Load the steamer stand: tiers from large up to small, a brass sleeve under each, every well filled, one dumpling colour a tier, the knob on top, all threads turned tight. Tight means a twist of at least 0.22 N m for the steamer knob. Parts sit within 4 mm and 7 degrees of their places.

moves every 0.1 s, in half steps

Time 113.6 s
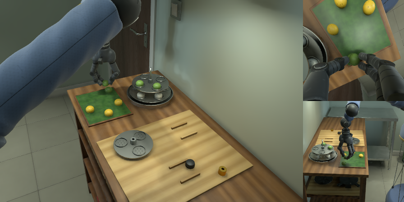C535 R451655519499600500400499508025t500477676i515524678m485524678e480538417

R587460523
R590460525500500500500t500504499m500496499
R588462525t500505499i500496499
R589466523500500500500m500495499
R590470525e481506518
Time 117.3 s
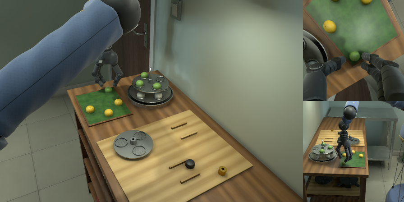C535 R450661522500600500402500521044t500467676i515533678m485532678e479544420

R493502497
hold
hold
hold
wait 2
R496506501t500501500i500499500m500499500
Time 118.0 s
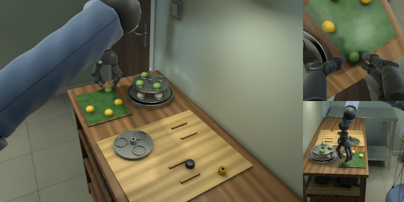C535 R450661522500600500402500521044t500467676i515533678m485532678e480544420

R496516503t500504499i500497499m500496499
R496524503t500501500i500499500m500499500
R498524502t500503499i500497499m500497499e496516511
R498520502t500502500i500498500m500498500
R498512500t500501500i500499500
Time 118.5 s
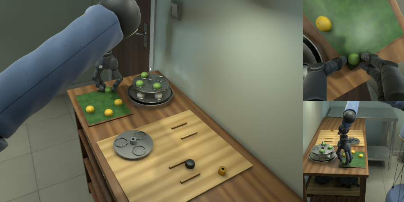C535 R450667523500600500402500520037t500470676i515530678m485529678e479547422

Rt500504500i500497500m500497500
Rt500500501i500500501m500500501
Rt500503500i500498500m500498500
R496498501t500499500i500499500m500501500
Rt500499500i500499500
Rm500501500
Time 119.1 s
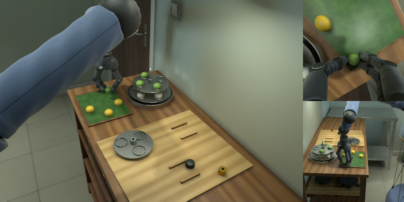C535 R450668523500600500402500521035t500471676i515528678m485528678e480548422

hold
Rt500504500i500495500m500495500
hold
Rt500504500i500495500m500495500
Rt500499500i500499500m500495500
Rt500501500m500499500
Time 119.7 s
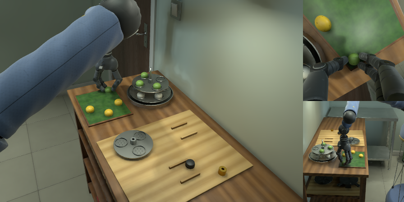C535 R450668523500600500402500521029t500473677i515524678m485523678e480548422

Rt500504499i500497499m500498499
Rt500507498i500496499m500498499
Rt500505499
Ri500496499m500497499
Rt500504499
R498490498t500505499i500495499m500496499
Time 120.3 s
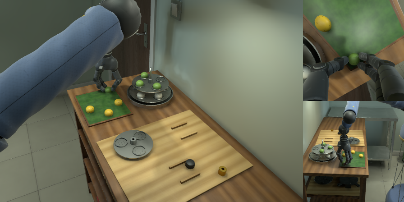C535 R450668523500600500402500521026t500475676i515524678m485523678e480548422

R498472498500502500500
R504448501500506500500
R513424504500510500500t500506498m500496499e488462492
R530412509500516500500i500495499e476440490
R553418515500518500500e476448492
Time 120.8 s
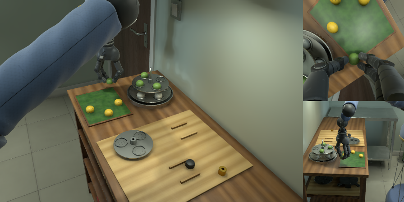C535 R454653524500600500404499528025t500475676i515523678m485522678e478538419

R573434520500518502500m500496499e486476499
R590456525500518502500t500506498e493500505
R598472527500520500500i500495498
R600482527500520500500i500494498m500496499
R598488525502518500500t500507498m500495499
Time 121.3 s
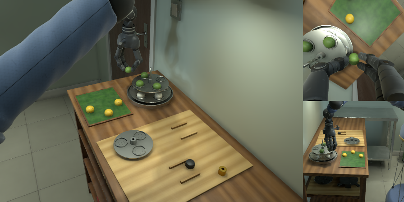C535 R479642531497600501411498545024t500476676i515522678m485522678e475536420

R601490521502518498500
R602490512502518498500
R600490500502518500500
R593494483500518500500
R577498466500516498500e519516491
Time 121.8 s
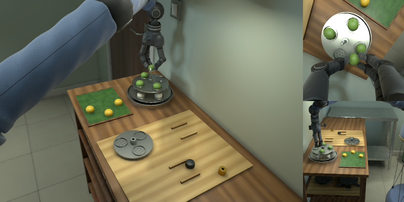C535 R507640533497600502420496560023t500477676i515522678m485521678e474544425

R556510462502514498500e536510475
R535530467502512500500e537522479
R515542483500508500500
R503538495500504498500
R496522499
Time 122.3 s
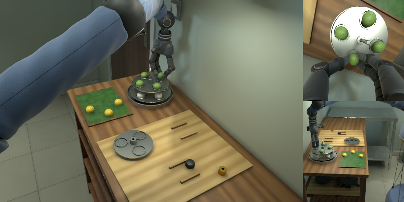C535 R517648527497600502426496567023t500477676i515522678m485521678e483547419

hold
R498496498
hold
hold
hold
hold
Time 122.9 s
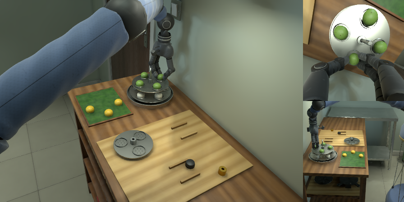C535 R517650527498600503426496567022t500477676i515522678m485521678e484548418

hold
R496498499t500504499i500497499m500497499
R496500499500498500500t500501500i500499500m500499500
Rt500499500i500501500m500501500
R498496498500502500500t500497500i500503500m500503500
R498480498t500496500i500504500m500504500
R497464496t500494500i500507500m500507500
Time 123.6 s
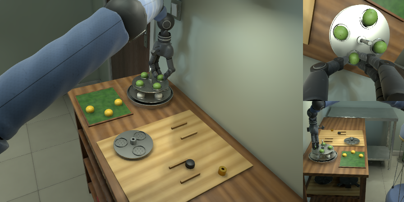C535 R517649527497600503426496567028t500474676i515524678m485524678e483547418

R502454487
R512458474
R522478455m500502500
R531500436
R536512418498498500500
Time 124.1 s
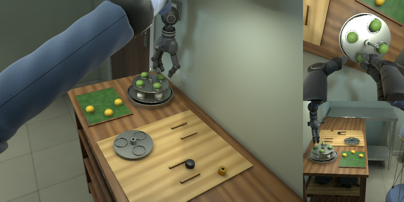C535 R522642517498600503426496567038t500469676i515530678m485530678e490541409

R536514406498494500500e561490420
R533512403500490500500e560486414
R533510403500488500500e556492413
R531512403500488500500e550498418
R533512403498488502500e542498419
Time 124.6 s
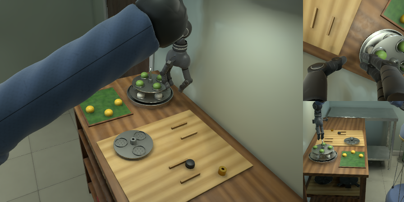C535 R532646491498600503420497560039t500469676i515530678m485530678e507537383

R533512403498488502500
R533514403498488500500
R533512403500486500500
R533510403500486500500e529500422
R533512403498488500500e523500425
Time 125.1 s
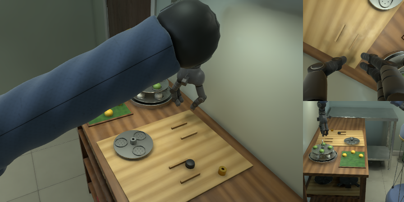C535 R543650464497600503413496550039t500469676i515530678m485530678e517536358

R533512403498488500500e521504425
R533512403498488500500e521508423
R535514400498486500500e519510423
R535512402498486500500e515508426
R533512403498488500500e518526422
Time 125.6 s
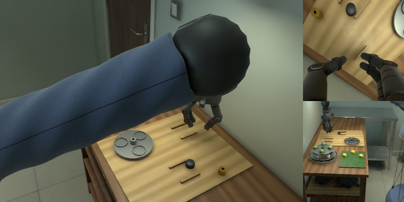C535 R553655437496600502408496538039t500469676i515530678m485530678e523536335

R531512403500488500500e522540417
R533514403500488498500
R533510403498488498500
R532510405498488500500
R531512411498488500500
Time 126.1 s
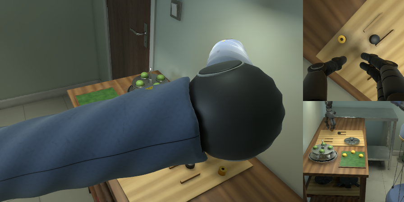C535 R563659411496600502404496527039t500469676i515530678m485530678e526543311

R528510420498488500500e500514445
R520506440500492500500e499508462
R509502462500496498500
R503500483498498498500
R499496496
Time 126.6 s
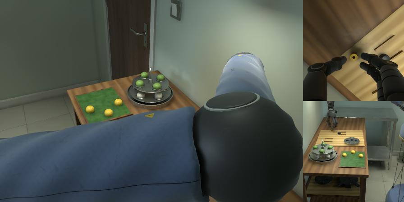C535 R569661397497600501402496521039t500469676i515530678m485530678e526545300

hold
hold
hold
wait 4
R496496503
hold
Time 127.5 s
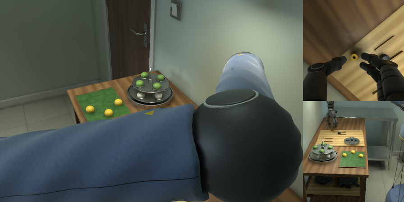C535 R569661397497600501402496521039t500469676i515530678m485530678e526545301

hold
hold
R498506500t500505500i500495500m500495500
R496516501
R496522501t500505500i500495500m500495500
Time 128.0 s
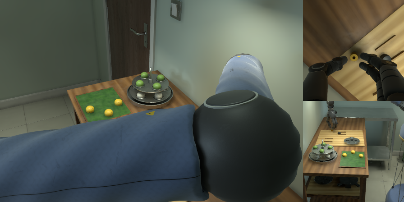C535 R569663397497600501402496521032t500472676i515527678m485527678e526545301

R496524501t500505500i500495500m500495500e511530502
R498520500t500505500i500495500m500495500e512536500
R498514500t500505500i500495500m500495500e510530498
Rt500505500i500495500m500495500
Rt500500501i500495500m500495500
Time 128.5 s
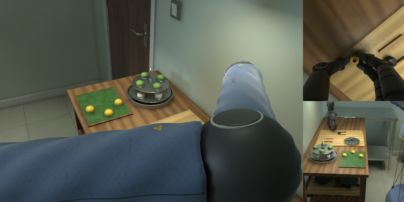C535 R569668397497600501402496521019t500479677i515521678m485520678e528551301

Rt500499500i500500499m500495500
Rt500504499i500497499m500498499
Rt500512495i500493497m500495497
Rt500515494i500490497m500493497
Rt500513495m500492497
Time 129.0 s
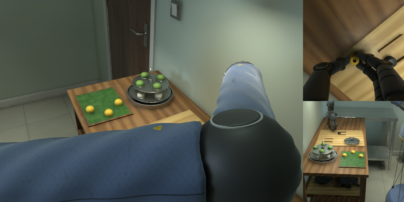C535 R569668397497600501402497521016t500481676i515519678m485518678e528551301

R498494500m500491497
R496480501
R491466508
R481456530500498500500
R469454554500496500500
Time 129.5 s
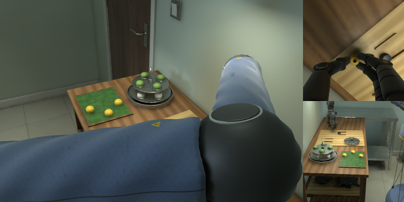C535 R567663400497600501402496520015t500481676i515519678m485518678e527549302

R459458576500494500500t500513495i500489496m500490496e499478561
R454464585500494500500t500515495i500488496m500488496e497476574
R453466590500494500500t500516493i500487495m500487495e494472578
R451466590e490468579
R451466588500496500500e488472579
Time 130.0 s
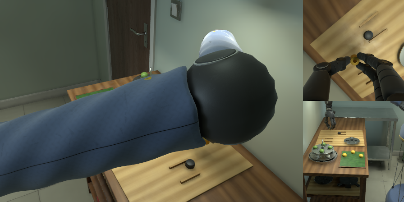C535 R555653423497600500401497516015t500481676i515519678m485518678e525540321

R451466588500494500500e489482577
R451468588502494500500e487484577
R453468588502494500500
R453466588500494500500
R451466588500494500500
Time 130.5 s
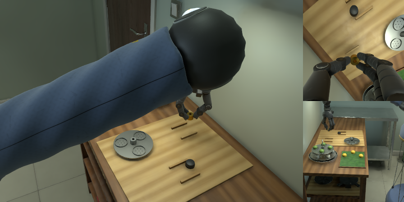C535 R542645447497600500401497510015t500482676i515519678m485518678e520534342

R451468590e478488581
R451468588502496500500e474488582
R451468588502494500500e470490583
R453468588500494500500e468496585
R453466588500494500500e465494586
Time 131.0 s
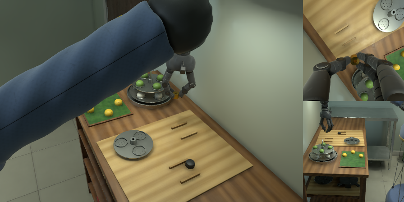C535 R529637471496600500400496505015t500482676i515519678m485518678e512530365

R453466588e460494584
R451468588502496500500e454492585
R451468588502494500500e444486587
R451468588500494500500e441492590
R451468588500494500500e441502592
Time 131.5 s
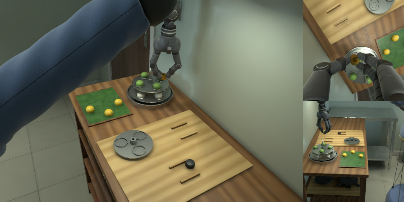C535 R517629496496600500400496500015t500482676i515519678m485518678e497525388

R451472590502494500500e439508592
R451478588e429504590
R454486581502496498500e424502585
R459492568502496498500e436510574
R474500545
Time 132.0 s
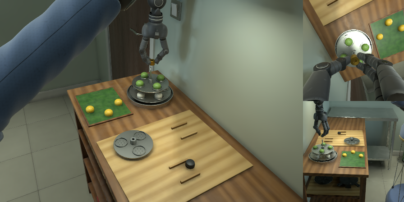C535 R504625519496600500400496496015t500482676i515519678m485518678e478525410

R486508523502498500500
R495506507
hold
hold
hold
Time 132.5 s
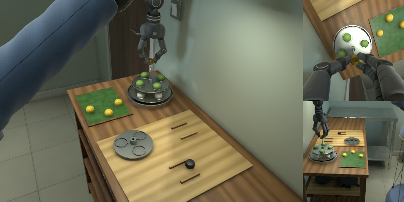C535 R503627522496600500400496495015t500482676i515519678m485518678e477527412

hold
hold
hold
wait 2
R495498497
hold
